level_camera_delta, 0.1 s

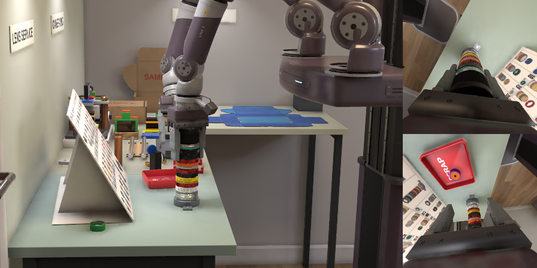R -56 407 1833, 9 87 -48, 98 0 18, 77. L -28 408 1667, 0 100 0, -87 0 -49, 59. Base. Camera 542, 0 21 98, 100 -2 0

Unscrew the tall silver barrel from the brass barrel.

R500500500 L500500501501442500490 B500500500
